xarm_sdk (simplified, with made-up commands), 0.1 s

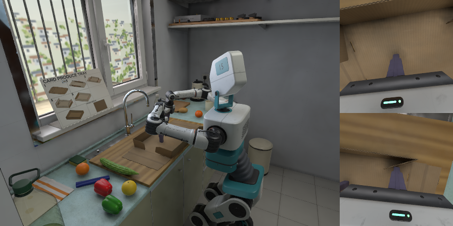R 565 -136 64, 20 -1 -98, -1 -100 1, 0. L 480 61 38, 0 0 -100, -1 -100 0, 0. Base. Camera -258 1123 761, 49 -79 -37, -86 -52 -3
right.set_servo_cartesian([565.0, -136.2, 64.2, 179.7, -11.8, -0.6])
right.set_gripper_position(0)
left.set_servo_cartesian([480.2, 60.8, 37.9, 180.0, 0.0, -0.4])
left.set_gripper_position(0)
base.move(0.0, 0.0, 0.0)

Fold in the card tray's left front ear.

right.set_servo_cartesian([574.4, -131.0, 63.3, 179.9, -12.0, -0.5])
left.set_servo_cartesian([480.3, 60.7, 27.9, 180.0, 0.3, -0.5])
